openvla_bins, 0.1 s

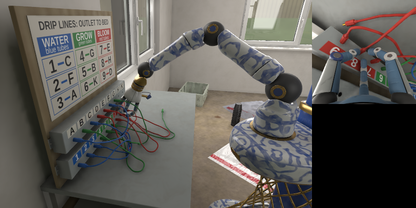R -159 42 1017, -45 78 44, -3 48 -88, 24, tips 0 -19 147, 17 10 147, -19 10 147. Base. Camera 529, 0 -92 -40

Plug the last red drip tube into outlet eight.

136 124 124 122 137 129 47 128 128 128 128 128 128 128 128 128 128 128 128
